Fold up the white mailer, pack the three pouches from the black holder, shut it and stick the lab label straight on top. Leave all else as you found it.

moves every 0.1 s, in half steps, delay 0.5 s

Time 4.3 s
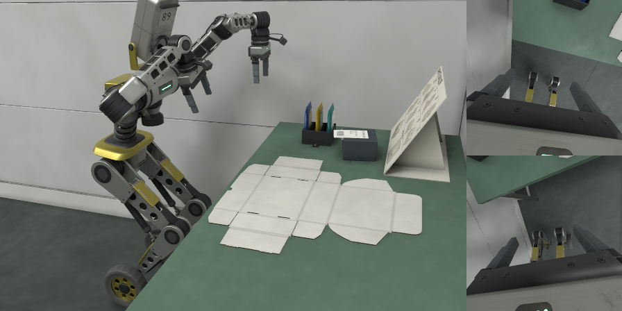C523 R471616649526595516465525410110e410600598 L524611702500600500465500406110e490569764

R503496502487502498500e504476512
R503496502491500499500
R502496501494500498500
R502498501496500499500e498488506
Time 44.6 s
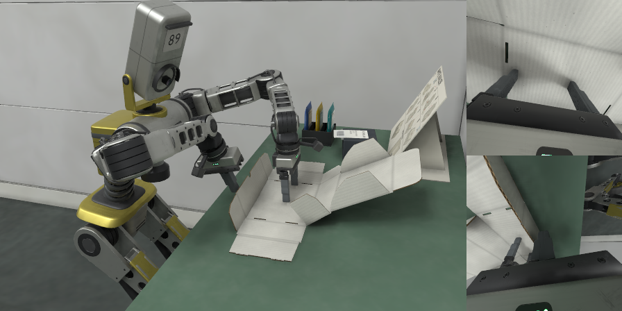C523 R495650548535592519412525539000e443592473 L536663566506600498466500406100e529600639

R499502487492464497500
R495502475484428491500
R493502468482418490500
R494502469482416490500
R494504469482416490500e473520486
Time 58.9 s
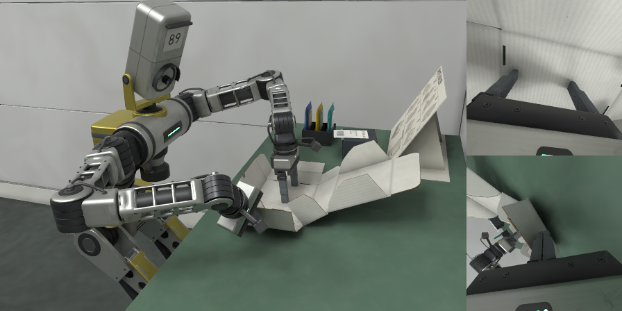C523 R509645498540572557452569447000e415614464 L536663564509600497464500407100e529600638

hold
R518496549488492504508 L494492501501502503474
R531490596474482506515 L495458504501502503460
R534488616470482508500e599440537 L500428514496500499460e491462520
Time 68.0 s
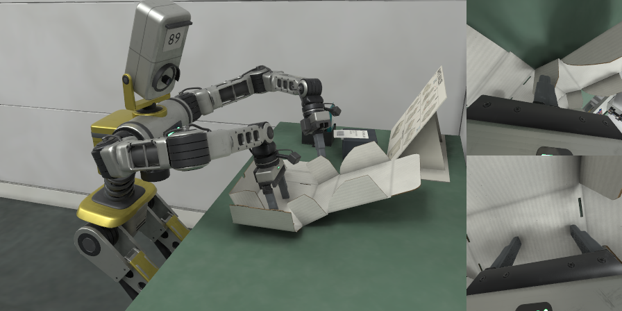C523 R528663544526596491466500406099e472596492 L562644583511586449522448417000e523605674

hold
L496476531507508500500
L489456565516518499500e481478528
L483476588528536498500e481476524
L481514598543554498500
L479532605550562498500
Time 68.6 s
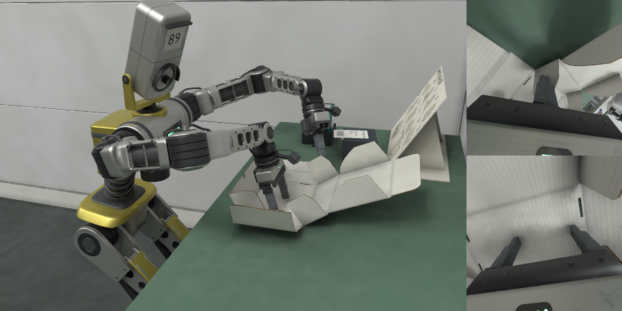C523 R528663544526596491466500406099e472596492 L562644583511586450522448417000e523605674

L479534605550562498500
L483546598543552498500
L492560585534540499500
L502574560520524502500
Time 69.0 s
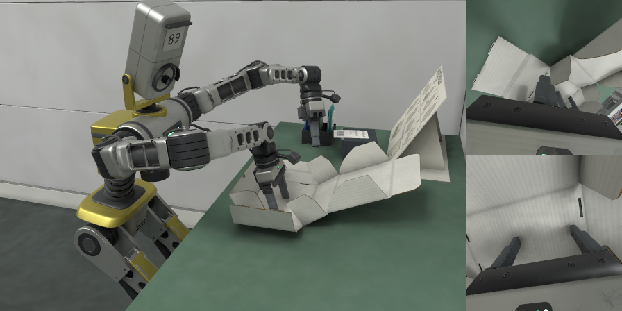C523 R528663544526596491466500406099e472596492 L559639598504593463503462407000e520602678

L506578533
L506568516
L502548504
L501526498e499500502
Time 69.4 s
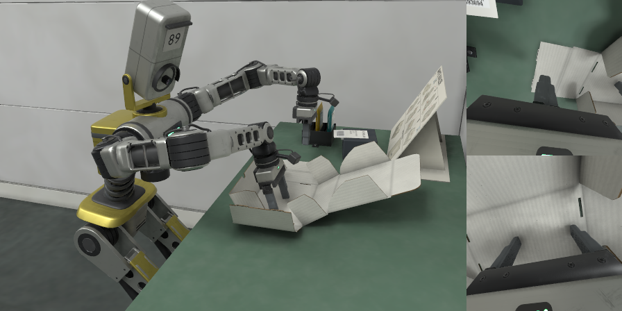C523 R528663544526596491466500406099e472596492 L555648620497600495463494407000e518602682

L501510498
hold
hold
L499506487
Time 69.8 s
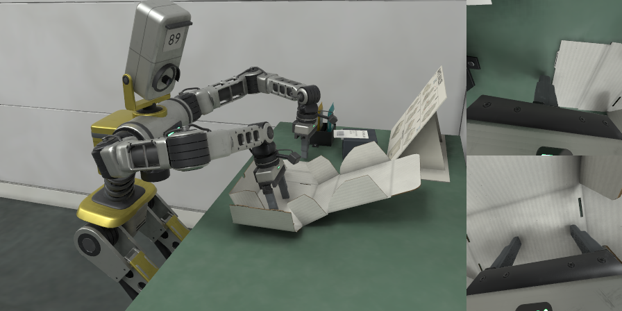C523 R528663544526596491466500406099e472596492 L556663627496600501457499410000e517608685

L496506478501500498500
L494498477496500492500
L496490485491500484500
L496482488487498476500
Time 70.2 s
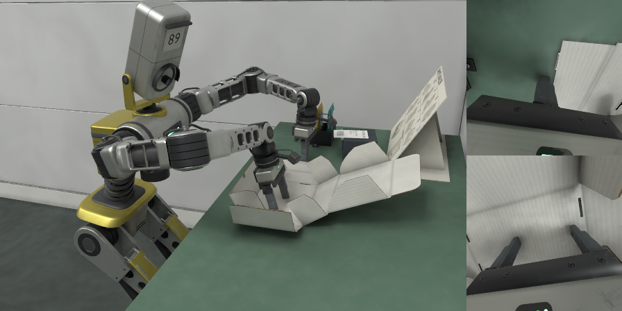C523 R528663544526596491466500406099e472596492 L555664627496600501457499410000e516608685

L494478484482494470500
L494476481472488471500
L493476478463486479500
L491476474455482495500
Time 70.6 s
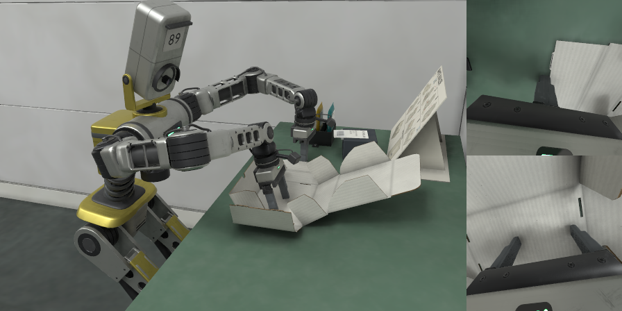C523 R528663544526596491466500406099e472596492 L555664625501600500458501409000e517608685

L489474470448482512500
L487474466449486528500
L485480463451490539500
L485506463452492552500
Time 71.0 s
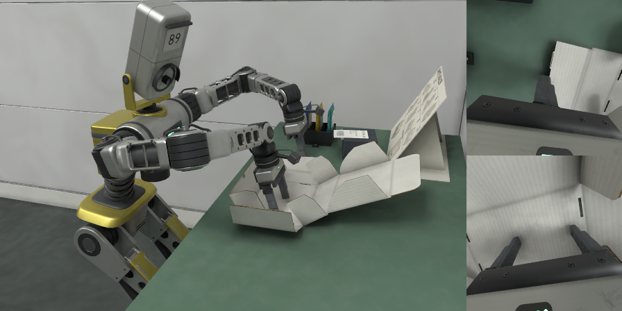C523 R528663544526596491466500406099e472596492 L554659623523596486464495407000e510609693

R500524500 L488522468455490559500
L489510466460490548500
L490486459468490532500e507502493
L487474452480494518500e512494489
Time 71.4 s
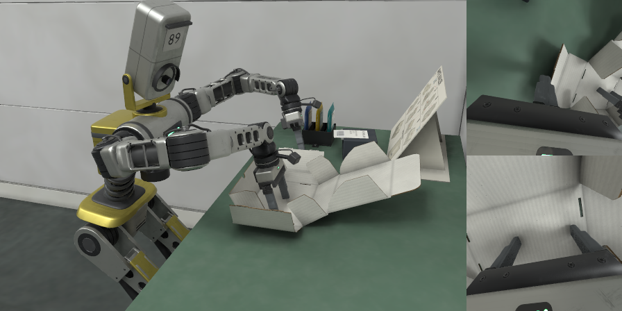C523 R528663544526596491466500406099e472597492 L552653619517588456479459411000e502613701

L486468454e512490489
L486468454501502498500
L485470451509504494500
L485474451513504492500
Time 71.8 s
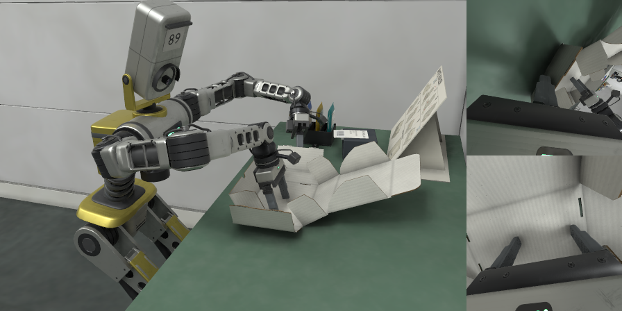C523 R528663544526596491466500406099e472596492 L549654612491571430506430428000e503616701

L487478452514504490500
L487484452515504489500
L489488456514506490500
L494494474509504494500
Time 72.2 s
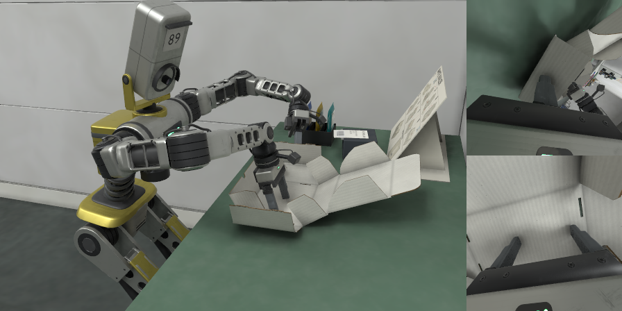C523 R528663544526596491466500406099e472596492 L546648602489568427509428431000e506614698

L500502490
hold
hold
L512516525489496509500
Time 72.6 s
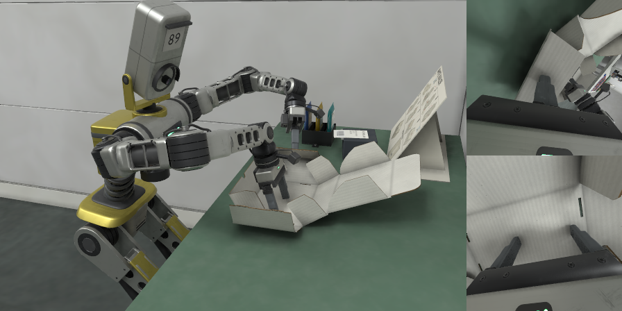C523 R528663544526596491466500406099e472596492 L543643592492576436502436423000e512609691

L521528554477492516500
L525532569477492516500
L525526569485496511500
L527516567493496503500
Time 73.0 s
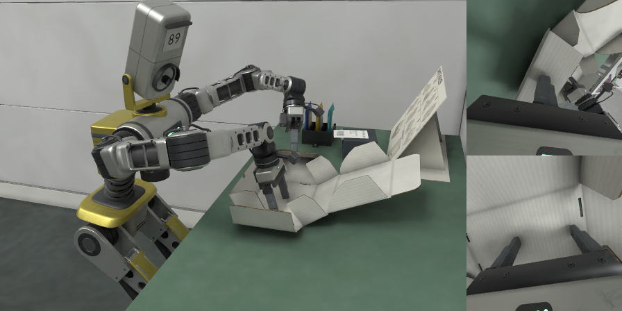C523 R528663544526596491466500406099e472596492 L542642590493578438500438422000e514607688

L526506564502496494500
L523478555523500474500
L521448544542504456500e494468501
L514428522553510454500e519452479
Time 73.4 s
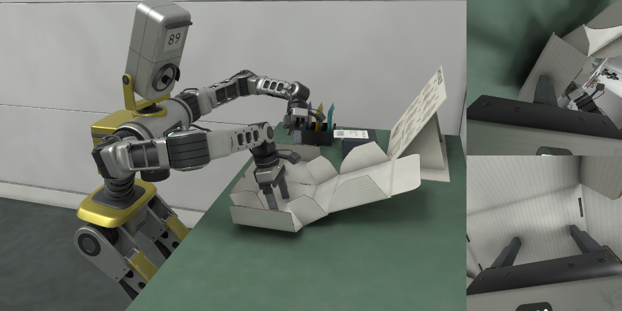C523 R528663544526596491466500406099e472596492 L546646602489568428510428431000e508613696

L507426505555516463500e540444457
L504452498536510479500
L504484498515502493500
hold
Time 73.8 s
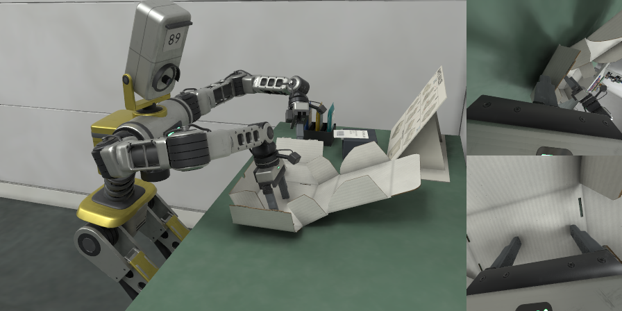C523 R528663544526596491466500406099e472596492 L550644614498575434501434425000e502615701

hold
L505500472508472513524
R498524499 L507496441519444525540
L508494428524434531538
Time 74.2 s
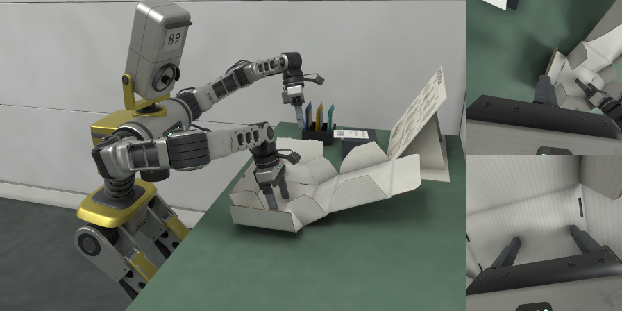C523 R528663544526596491466500406099e472596492 L551631616513591460483463409000e507605696

R500524500 L508498435524430531530e545446400
L510504436522430528500e534452397
L510508436521430522520
L510518436520428521500
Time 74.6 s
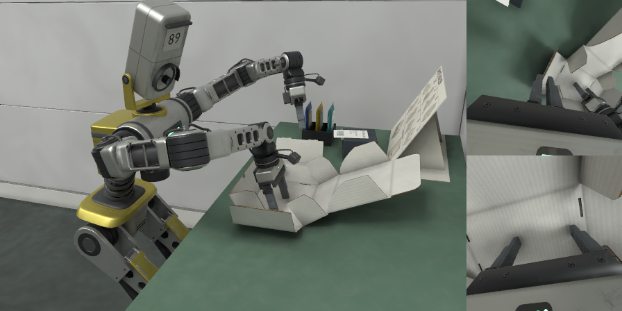C523 R528663544526596491466500406099e472596492 L552630610512595470505469405039e513600687

L510524436519428518521
L510528436520428516500
L509528441519432515500
L506518463512458508500
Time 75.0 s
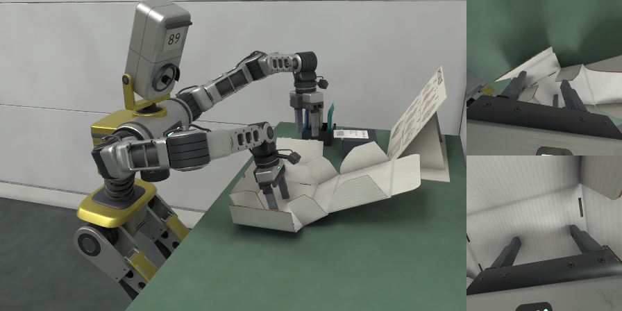C523 R528663544526596491466500406099e472596492 L553630597502599489552489415084e520591670

hold
hold
hold
L497524501498500499500
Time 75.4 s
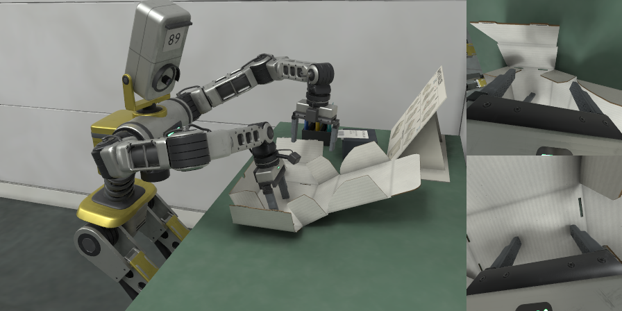C523 R528663544526596491466500406099e472596492 L555635583491600503589510455110e525589647

R498524499 L486544503
R500524500 L464532514498500496500e498496545
L444508522497500493500
L430510527502500504500
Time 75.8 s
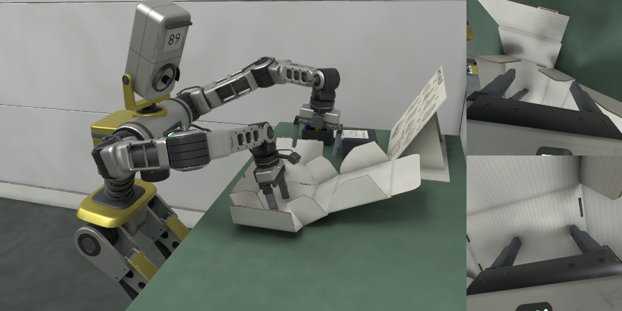C523 R528663544526596491466500406099e472596492 L555636581488599505594513467110e525590639

R500518500502498501474 L434516525505500513500
R498494499 L454522517
R496462495503500502460 L475524507501502503500
R495422489503500499474 L489524502500502500500
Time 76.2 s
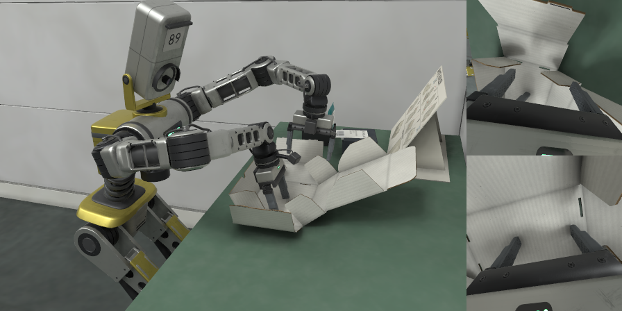C523 R528663544526596491466500406099e472596492 L548641583493600502594507467110e525589648

R489400485504500498467 L496522502500500500500
R483392479506500499500e456456482 L500520500502500501500
R478396472507500500488e452462479 L501520498503500502495
R472422449510500500500e441486459
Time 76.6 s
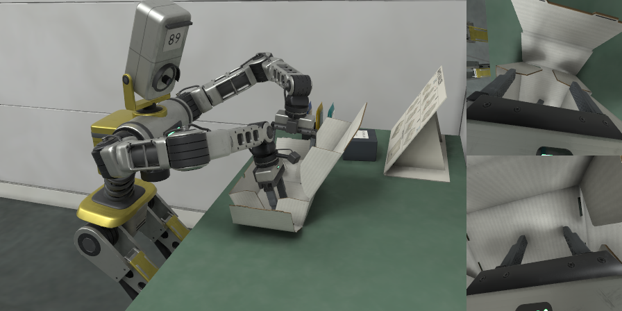C523 R527659544525596491466500406058e471595491 L538643586491600503594509467109e524588655

R468454420513500499495e426512439 L503520499502500501497
R466478398516500499500e413530433 L504520498
R462492389517500500493e408542436 L502520497502500501497
R462502386520502502500e407548445 L503520495
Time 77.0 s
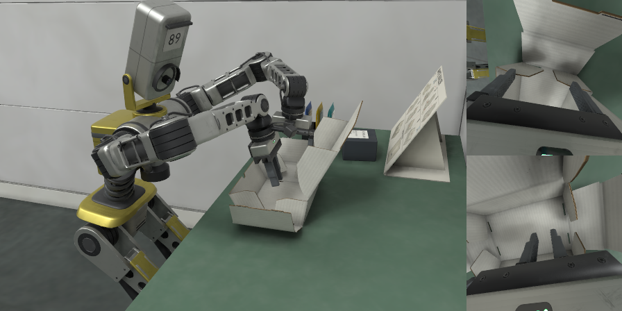C523 R524639540526596494467504406014e465588488 L537643586493600502594508467109e524588655

R464508387528506502500 L504520498500502500495
R465522388540514501500 L505520496
R471538395550520501500 L505520496501500498497
R478554419553522500500 L506520495501500498500
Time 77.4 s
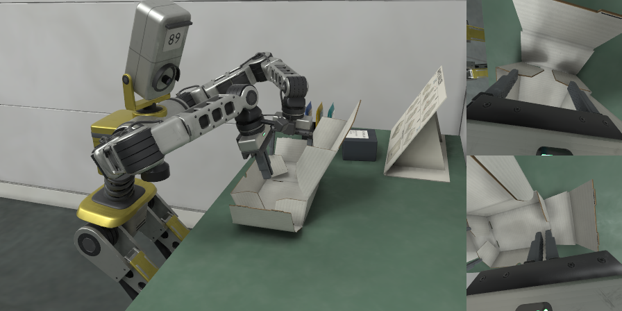C523 R516629522528596505467514407000e448589477 L538643586493600502594507467097e524588655

R489564453553522498500 L505520496501500498497
R501570488548520494500 L507520497501500498500
R507570517543518491500 L506520499501500498500
R516552547530514492500 L506520499
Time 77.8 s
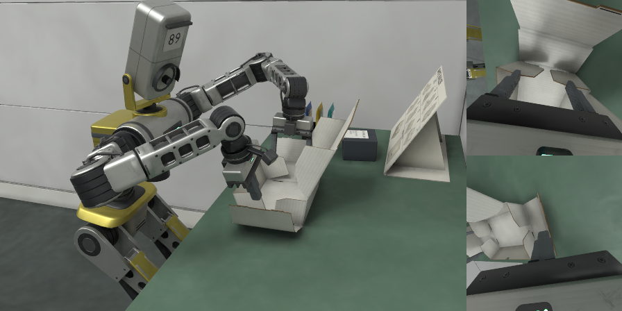C523 R508632497528592528460538416000e428602466 L538644585494600501594506467087e524589654

R523530562518510495500 L506520499500500500500
R518512544507506497500 L504520501
R507504515
R502502501500500500500
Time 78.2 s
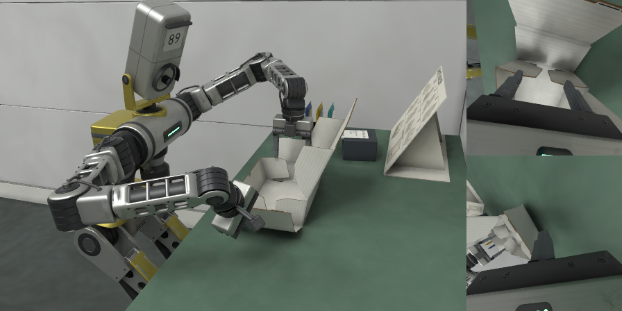C523 R506646489538574556451567444000e415613464 L539644584497600501594503467083e524588653

hold
R503498502 L503520502503500502492
R509488518 L503524499503500499500
R514476536e512486501 L502524494501502498500
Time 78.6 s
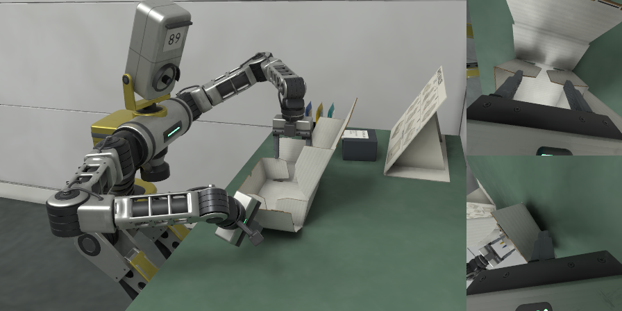C523 R509652499544565561450575456000e413617464 L539644583499600499594501467083e524588654

R515472542498502499500 L501524496
R516472540497502498500 L499526497503500502496
R515472537494502498500 L499528497
R515472537494502498500 L498526499502500504500
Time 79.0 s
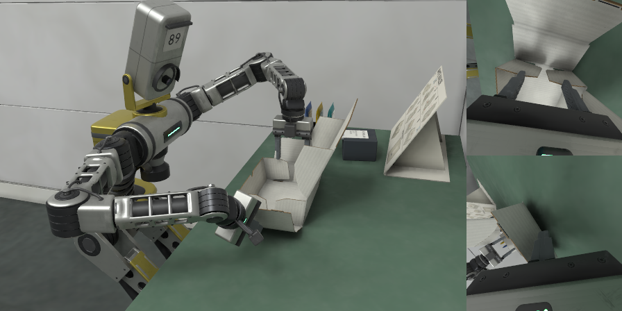C523 R509652500544565561451575456000e413617464 L540644583500600500594500467074e524588654

R516476540491500499500
R518482541487500498500
R520488545477498499500
R520492548467496499510 L501526503
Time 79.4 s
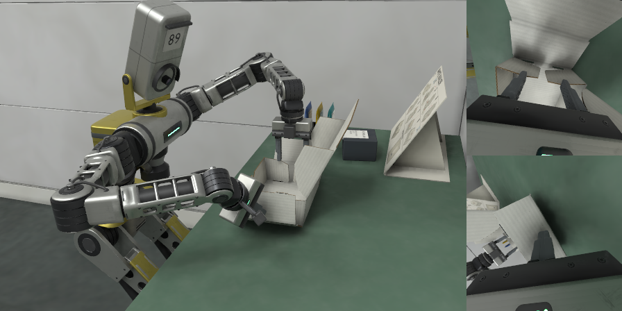C523 R512645509546566560451575455000e416614464 L539645582502600499594498467069e524588653

R518498544453490501508e570448519
R518502537439482504527e582434530 L499526504504500505497
R513512524429476507500e585432542
R508518510426472509540e581436548 L499528504e502504494
